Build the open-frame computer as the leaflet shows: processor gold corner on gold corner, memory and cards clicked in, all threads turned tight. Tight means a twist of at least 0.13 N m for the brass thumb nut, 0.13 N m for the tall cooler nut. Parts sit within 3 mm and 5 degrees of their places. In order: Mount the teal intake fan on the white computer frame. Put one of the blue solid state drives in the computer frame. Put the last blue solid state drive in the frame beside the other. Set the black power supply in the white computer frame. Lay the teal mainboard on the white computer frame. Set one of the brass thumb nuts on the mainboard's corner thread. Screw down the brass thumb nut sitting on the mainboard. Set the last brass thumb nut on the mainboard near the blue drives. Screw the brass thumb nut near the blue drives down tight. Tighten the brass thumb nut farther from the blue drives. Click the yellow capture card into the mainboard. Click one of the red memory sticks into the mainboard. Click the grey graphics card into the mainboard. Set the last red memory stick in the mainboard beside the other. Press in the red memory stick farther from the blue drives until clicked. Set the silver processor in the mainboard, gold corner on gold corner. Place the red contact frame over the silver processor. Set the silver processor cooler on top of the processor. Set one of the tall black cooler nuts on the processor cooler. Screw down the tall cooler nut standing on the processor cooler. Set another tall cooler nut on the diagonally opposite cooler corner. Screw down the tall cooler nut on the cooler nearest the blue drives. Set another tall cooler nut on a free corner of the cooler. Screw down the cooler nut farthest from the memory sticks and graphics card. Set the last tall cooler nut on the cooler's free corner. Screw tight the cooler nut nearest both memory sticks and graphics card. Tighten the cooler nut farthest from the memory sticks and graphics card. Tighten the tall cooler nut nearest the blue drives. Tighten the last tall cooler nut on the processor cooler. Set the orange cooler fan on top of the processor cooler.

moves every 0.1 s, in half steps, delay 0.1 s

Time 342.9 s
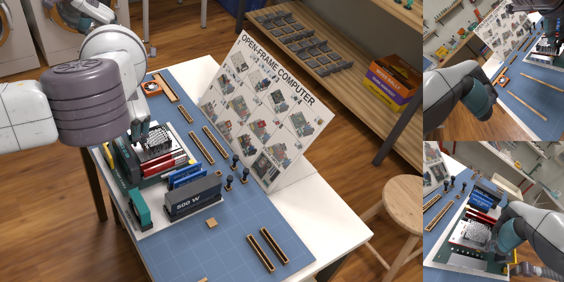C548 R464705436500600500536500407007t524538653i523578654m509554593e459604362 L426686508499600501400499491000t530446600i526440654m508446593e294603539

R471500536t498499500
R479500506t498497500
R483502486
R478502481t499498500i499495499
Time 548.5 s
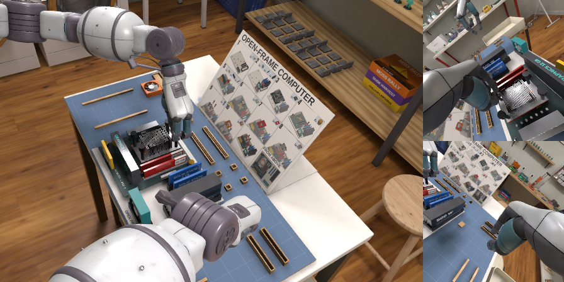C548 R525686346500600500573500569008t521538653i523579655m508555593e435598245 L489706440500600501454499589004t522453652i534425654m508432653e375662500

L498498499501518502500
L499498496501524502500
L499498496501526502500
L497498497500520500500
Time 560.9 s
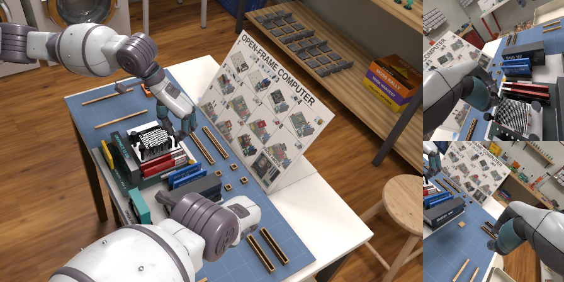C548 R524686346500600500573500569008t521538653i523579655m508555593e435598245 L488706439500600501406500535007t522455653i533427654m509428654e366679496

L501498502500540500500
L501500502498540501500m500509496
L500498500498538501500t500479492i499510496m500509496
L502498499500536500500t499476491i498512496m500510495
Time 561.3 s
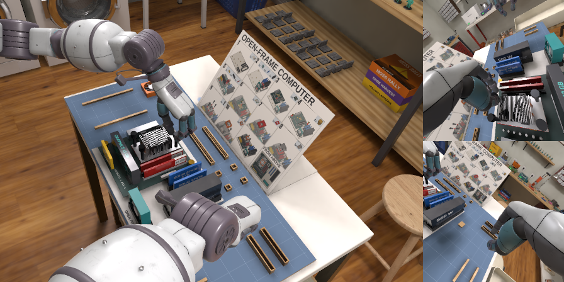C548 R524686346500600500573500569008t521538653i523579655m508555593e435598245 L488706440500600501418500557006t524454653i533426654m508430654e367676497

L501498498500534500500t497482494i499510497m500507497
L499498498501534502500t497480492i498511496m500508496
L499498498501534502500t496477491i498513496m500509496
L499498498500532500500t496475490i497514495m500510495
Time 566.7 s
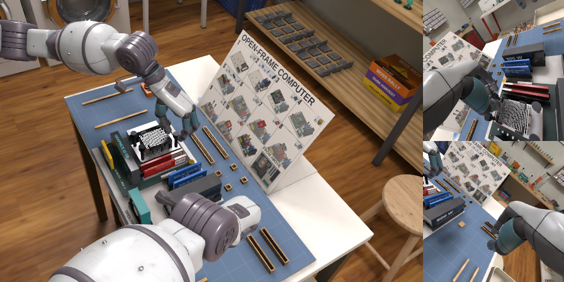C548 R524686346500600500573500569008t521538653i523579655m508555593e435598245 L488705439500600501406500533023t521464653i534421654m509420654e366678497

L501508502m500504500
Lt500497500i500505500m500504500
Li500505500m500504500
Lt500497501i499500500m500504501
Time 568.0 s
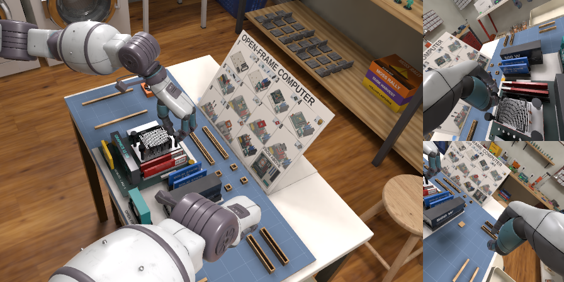C548 R524686346500600500573500569008t521538653i523579655m508555593e435598245 L488706440499600501409499540006t522455653i534426655m509431654e366677497

L500498500500540500500t501478492i498513496m500509496
L500496500498538501500t500480493m500508497
L500496500498536501500t499481493i498512496m500506497
L499496498500534500500t498482493
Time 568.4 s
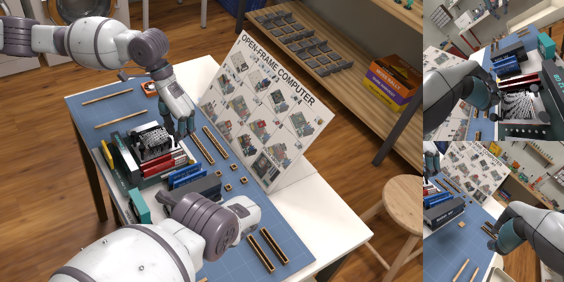C548 R524686346500600500573500569008t521538653i523579655m508555593e435598245 L488706440500600501424499565004t525454653i534425655m509433654e368674498

L499496498500534500500t497479492i497514495m500507497
L499496498500534500500t497476490i497516494e521480494
L499496498500532500500t497474489i497517493m500508496
L499496498501530502500
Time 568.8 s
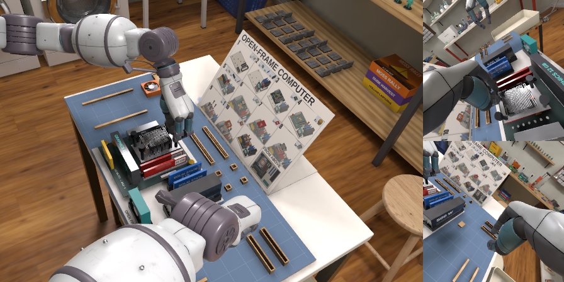C548 R525686346500600500573500569008t521538653i523579655m508555593e435598245 L489706440500600501442499581003t526453653i534425655m509435653e372672497

L497496497501530502500t496474489
L497496497500528500500m499506497
L499496496500528500500
L497496497501526502500
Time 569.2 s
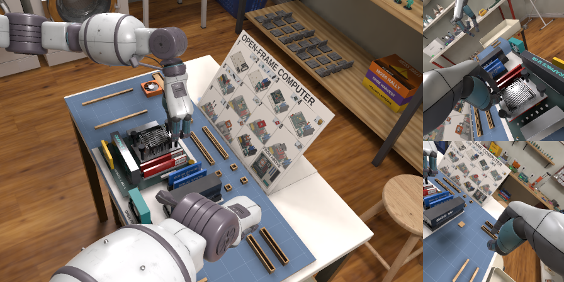C548 R525686347500600500573500569008t521538653i523579655m508555593e435598245 L489706440500600501463500593000t527452652i535426654m508436653e377669494

L499496496501522502500t494476490i496517494
L499496496500514500500
hold
hold
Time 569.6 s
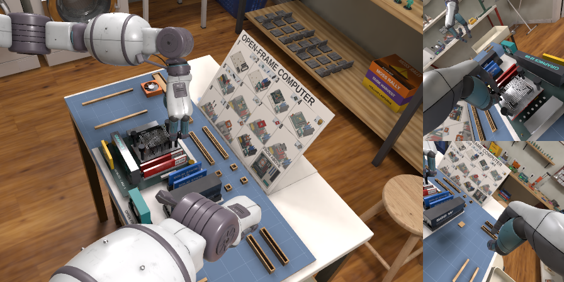C548 R525686346500600500573500569008t521538653i523579655m508555593e435598245 L489706440500600500472500596000t527451652i535426655m507437653e379667492

L498498499500500500500t492477490m501504498
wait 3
Lt495481492i496515494m500503498
L499496496t496492497i498506498m500501499
L498496494502502501500t500501500i500499500m500499500
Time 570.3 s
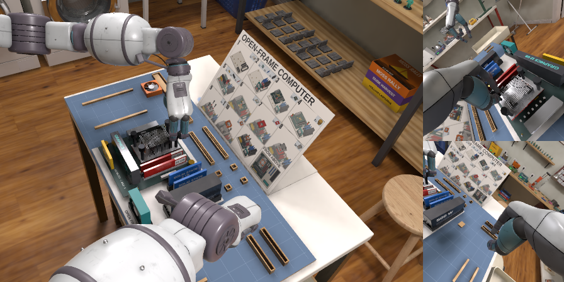C548 R525686346500600500573500569008t521538653i523579655m508555593e435598245 L489706440500600500472500596000t527451652i535426655m508437653e379668492

hold
hold
L497496497t499500499i500500499m500498500
Lt499501499i500498499m500496500
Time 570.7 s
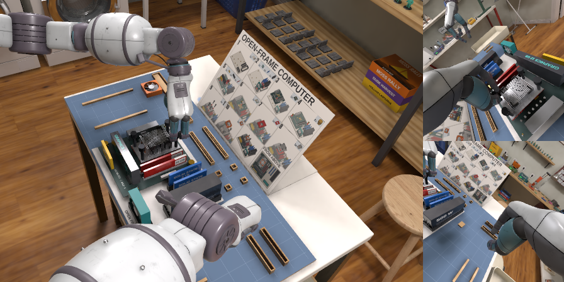C548 R525686346500600500573500569008t521538653i523579655m508555593e435598245 L489706440500600501473499596003t528454653i536424655m508437653e380667492

Lt498505500i499494500m500489501
Lt495510500i499491500m501482501
Lt494510501i499495500m502480502
Lt496505501i499500500m502488501
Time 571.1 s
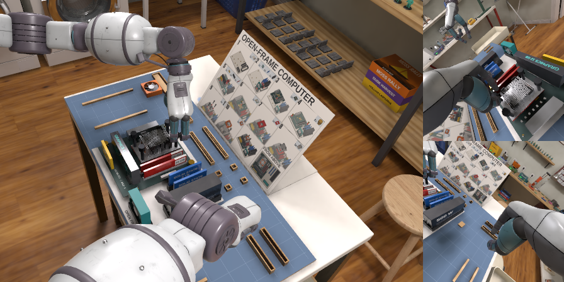C548 R524686346500600500573500568008t521538653i523579655m508555593e435598245 L489705440500600501473499596021t525461652i535417654m508423653e380667492

Li499503500m501499501
Li499503500m500504500
hold
hold
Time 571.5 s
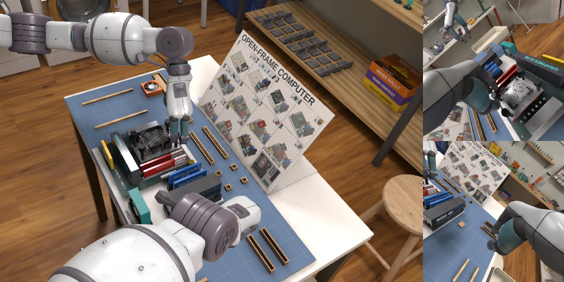C548 R524686346500600500573500569008t521538653i523579655m508555593e435598245 L489706440500600501473499596026t522464653i534419654m509418654e380667492

L499498498
L499496498
L500496500
L500494500
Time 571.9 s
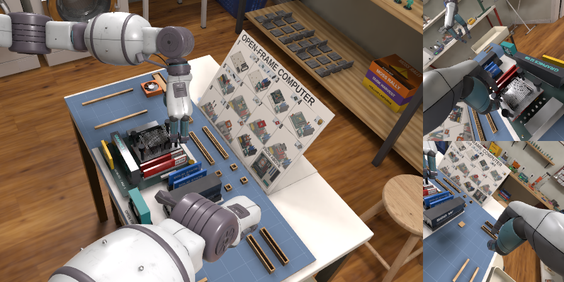C548 R524686346500600500573500569008t521538653i523579655m508555593e435598245 L489705440500600501473499596025t522464653i533420654m509419654e380667492

L500494500
L499494498
hold
hold
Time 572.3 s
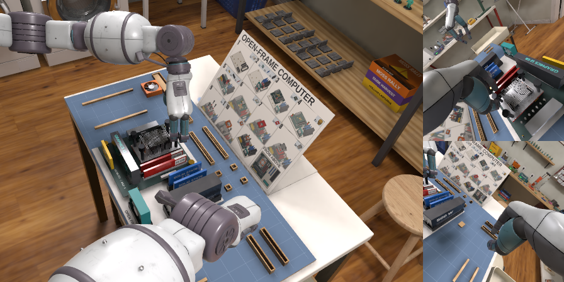C548 R524686346500600500573500569008t521538653i523579655m508555593e435598245 L489704439500600501473499596025t522464653i533420654m509419654e380667492

hold
L502488499t499497500i500502500m500502500
L498476501t499499499i500499500m500499500
L487462500500496500500t500492498i500503499m500503499
L473460500500488500500t500499500i500501500m500501500
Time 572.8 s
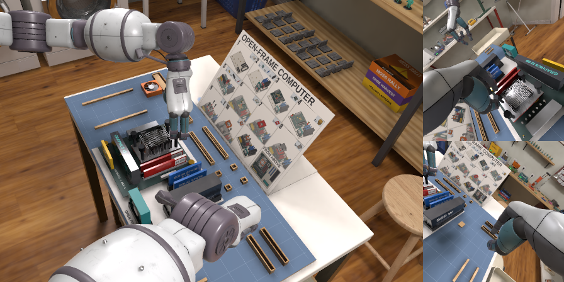C548 R524686346500600500573500569008t521538653i523579655m508555593e435598245 L488700439500600501472499596021t521462653i533420654m509420654e380665493

L450468500500476500500t500501500
L427482499498464501500t501493498i500503499m499503499
L408490500498456501500t502481494i499509497m499509497
L402490500498454499500t503476492i498511497m499511496
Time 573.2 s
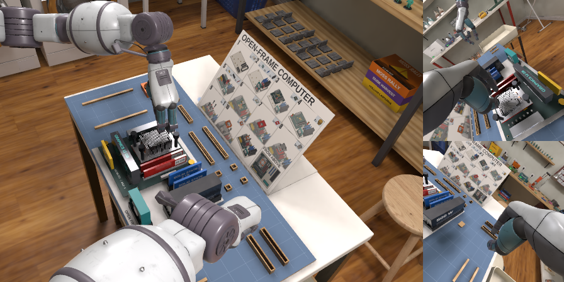C548 R524686346500600500573500569008t521538653i523579655m508555593e435598245 L474695439499600501450499586008t522453651i533425653m508424653e365670504

L414492498498460499500i499508498
L434498496498468501500t498516505i501494503m501495503e435510536
L462516497499480502500t498518506
L480534497501490502500i501495502
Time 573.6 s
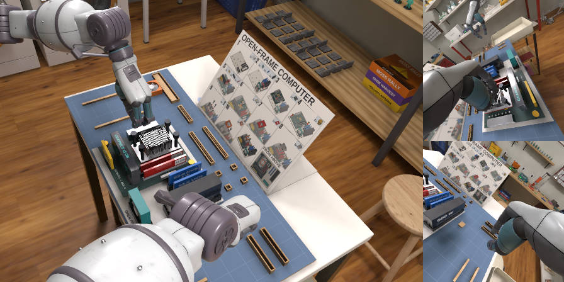C548 R524686346500600500573500569008t521538653i523579655m508555593e435598245 L459694438500600501431500572002t522449650i533427653m509428652e352673510

L494536500
L498530501
L501516502
L500506500
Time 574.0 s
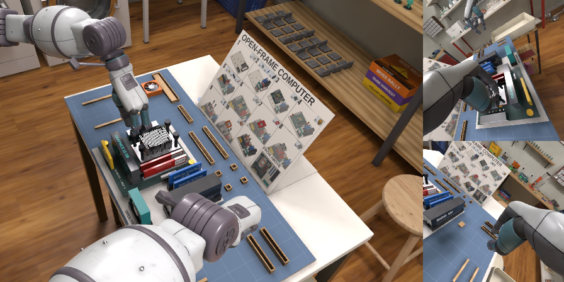C548 R524686346500600500573500569008t521538653i523579655m508555593e435598245 L458701438500600501429499571016t521460653i534424655m509424654e348676511

L500500500
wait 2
L500510500500498500500
L499518498
L499524496499498498500
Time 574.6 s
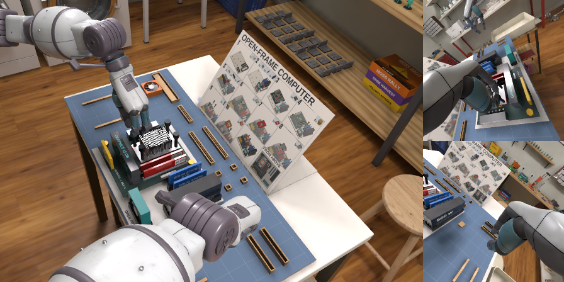C548 R524686346500600500573500569008t521538653i523579655m508555593e435598245 L458702438500600501429499570016t521460653i534424655m509424654e347677510

L499522498
hold
L500504500
hold
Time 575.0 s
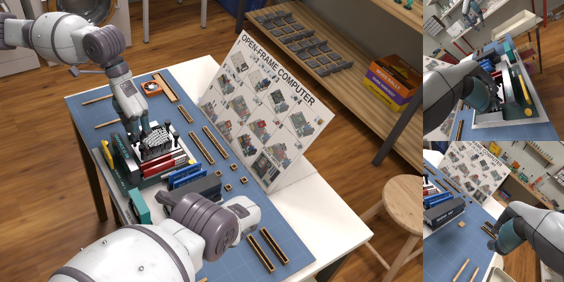C548 R524686346500600500573500569008t521538653i523579655m508555593e435598245 L458705437501600501428500570016t521460653i534424655m509424654e346678510

hold
Lt500496500i500504500m500503500
Lt500495500i500505500m500504500
Lt500495500i500505500m500505500
Lt500498500i500501500m500499500
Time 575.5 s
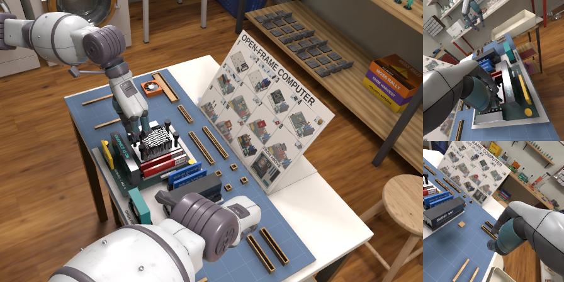C548 R524686346500600500573500569008t521538653i523579655m508555593e435598245 L458705437501600501428500570011t521457653i534426655m509426654e346678510

Lt501490497i499505498m499504498
Lt502480493i498510496m499509496
Lt503472488i497514494m499514493
Lm499512494
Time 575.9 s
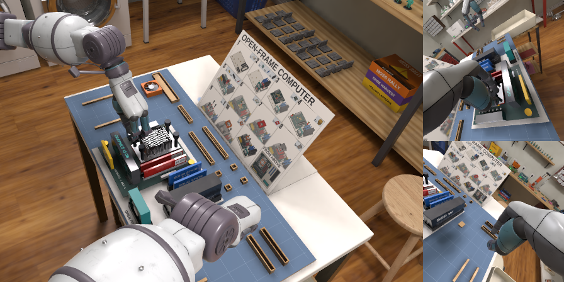C548 R524686346500600500573500569008t521538653i523579655m508555593e435598245 L458706437501600501428500570006t521455653i534428654m509428654e346678510

L500498500500512500500i497514495
L500498500500536500500t503474490m499512495
L502498499500552500500i498515495
L502498499501558502500
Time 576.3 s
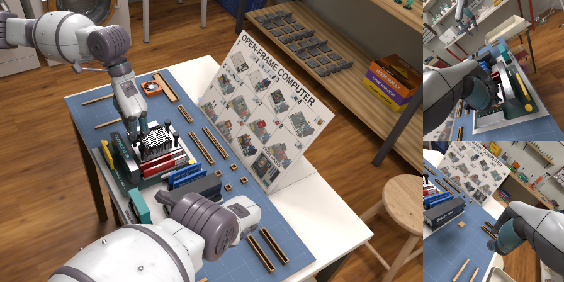C548 R524686346500600500573500569008t521538653i523579655m508555593e435598245 L458706438501600500441500581006t521454652i533428655m508429654e347677510

L502498499501556502500
L502498499501554502500
L502498499501552502500
L502498499501550502500
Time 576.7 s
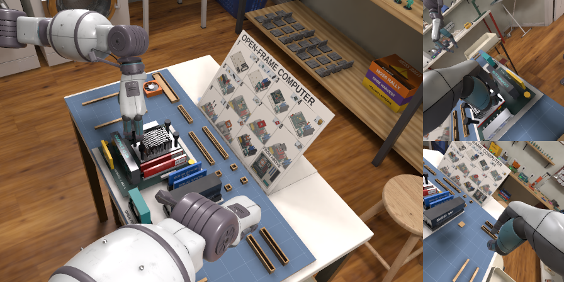C548 R524686346500600500573500569008t521538653i523579655m508555593e435598245 L458706438501600500483500598004t522454652i535430654m508429654e358673506

L502498499502550501500
L501498498502548501500
L501498498501544502500
L502498499501542502500e541478482
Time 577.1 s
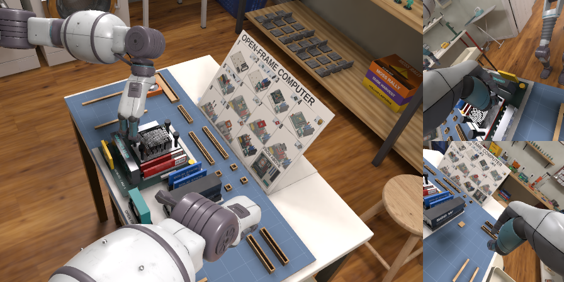C548 R524686346500600500573500569008t521538653i523579655m508555593e435598245 L459706438501600500514500599004t522454652i535430654m508429654e365671503

L499498498502542499500
L499498498502540499500
L499498498502538501500
L499498498502536501500e535474484
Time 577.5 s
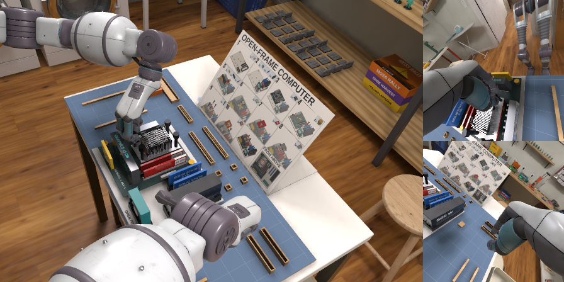C548 R524686346500600500573500569008t521538653i523579655m508555593e435598245 L459706438501600499542500591004t522454653i535430654m508429654e372667500

L499496498502528501500
Le514482498
hold
L498498501500500500500t501474489
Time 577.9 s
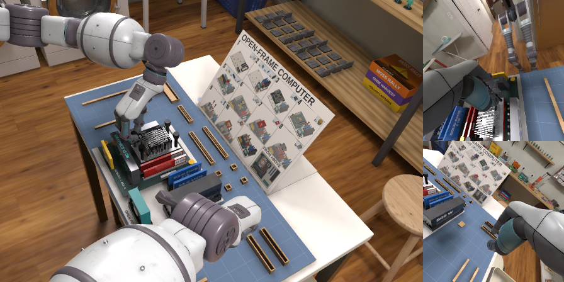C548 R525686346500600500573500569008t521538653i523579655m508555593e435598245 L459706438500600500556500583004t522454653i535430654m508429654e377663498

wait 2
Lt500487496i498506498m500506498
Lt501500500i500501500m500501500
Lt500501500i500499500m500499500
L499498498
L500498500t500500499i500499500m500499500
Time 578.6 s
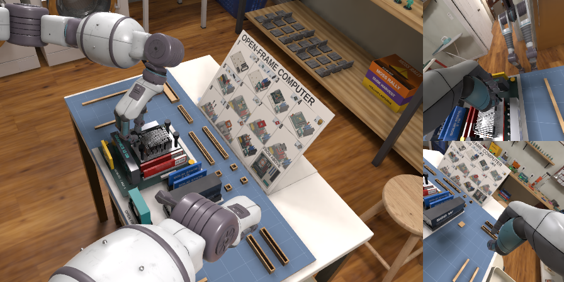C548 R524686346500600500573500569008t521538653i523579655m508555593e435598245 L459706438500600500556500583007t522456653i535429655m508428654e377663497

Li500499500m500499500
Lt500504500i500495500m500495500
Lt500508500i500491499m501491499
Lt499508501i499491500m501491500
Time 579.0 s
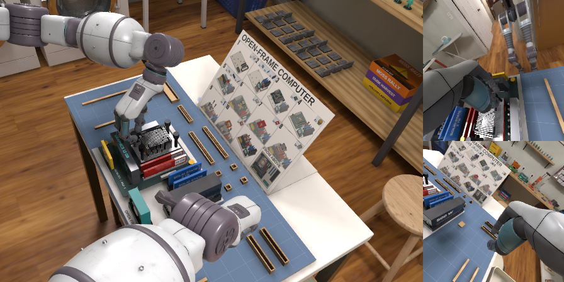C548 R524686346500600500573500569008t521538653i523579655m508555593e435598245 L459705438500600500556500583017t522460653i535424654m508423654e378663497

Li499496500m501496500
Lt500501501m501500501
Lt500499500
Lm500501500
L499498498m500501500
L499496498
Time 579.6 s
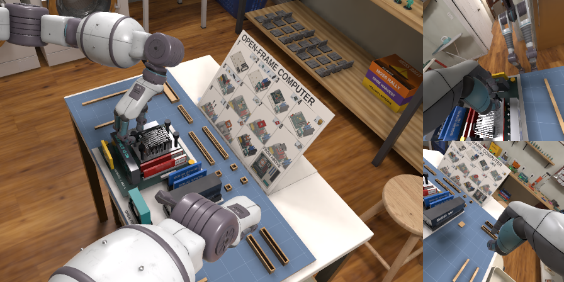C548 R524686346500600500573500569008t521538653i523579655m508555593e435598245 L459705438500600500556500583024t521464653i534420654m509419655e377663497

L499494498
L498492501
L498494501
L500496500500494500500
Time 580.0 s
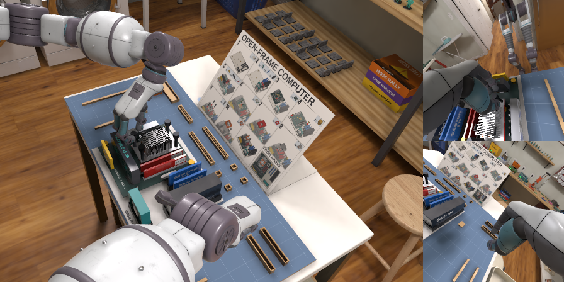C548 R524686346500600500573500569008t521538653i523579655m508555593e435598245 L459704438500600500556500583024t521464653i534420654m509420655e377663498

L499498498500482500500
L500500500500462500500
L499502502500440500500
L499502502500426500500
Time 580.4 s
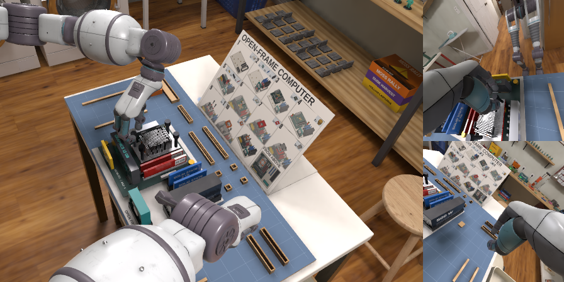C548 R524686346500600500573500569008t521538653i523579655m508555593e435598245 L459704437500600501539499592024t521464653i534420654m509420655e372666501

L499502502498420499500e427522544
L498502501498418499500
L498502501497418497500
L498502499497418497500
